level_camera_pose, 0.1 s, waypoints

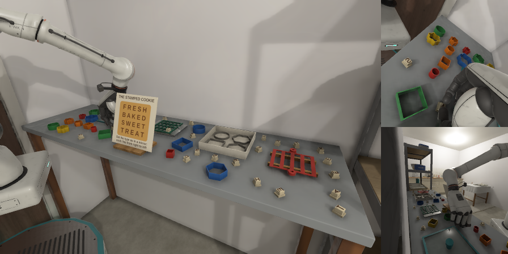R -374 356 846, 10 99 -6, -84 11 53, 0, tips 24 50 155, 26 81 157, 9 61 101, -14 57 90, -30 56 81. Base. Camera 1189, -1 39 92, 100 2 0
R407589461510599494416511553000t500500500i500500500m500500500r500500500l500500500 B500500500

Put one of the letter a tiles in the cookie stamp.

R408583462510599494416511553000t501508496i501493497m500500495r500500496l501501497
